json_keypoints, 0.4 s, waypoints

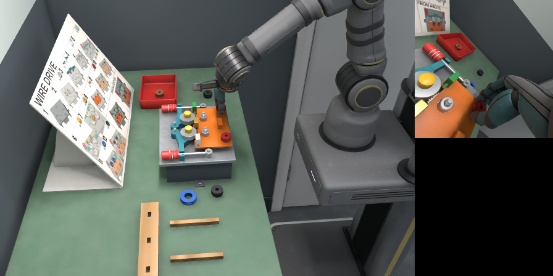R 401 -45 927, 1 1 -100, -3 -100 -1, 18, tips 13 22 104, 20 52 105, 6 53 105. Base. Camera 507 832 1583, -6 -75 -66, -100 8 0
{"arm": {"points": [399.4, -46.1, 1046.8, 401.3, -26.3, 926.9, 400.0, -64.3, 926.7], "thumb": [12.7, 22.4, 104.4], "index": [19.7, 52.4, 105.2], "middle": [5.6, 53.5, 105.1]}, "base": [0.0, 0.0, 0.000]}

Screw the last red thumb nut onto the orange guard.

{"arm": {"points": [399.5, -44.7, 1044.8, 409.6, -40.0, 924.7, 388.5, -49.9, 924.8], "thumb": [15.0, 42.7, 97.6], "index": [18.1, 43.0, 102.2], "middle": [4.9, 43.4, 101.3]}, "base": [0.3, 0.1, 0.000]}
